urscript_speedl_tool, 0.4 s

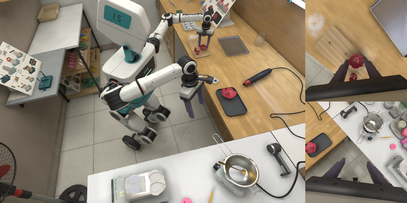R 133 711 465, 21 96 -17, -62 0 -78, 86. L 330 946 1264, 0 100 0, 89 0 -46, 59. Base. Camera 990, -10 80 59, 99 12 0

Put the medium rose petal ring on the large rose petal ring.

speedl(in_tool([0.000, 0.000, 0.000, 0.00, 0.00, 0.00]), a=5) # right
rq_move(83) # right
speedl(in_tool([0.000, 0.000, -0.022, 0.00, 0.00, 0.00]), a=5) # left
rq_move(146) # left
set_base([0.000, 0.000, 0.000])
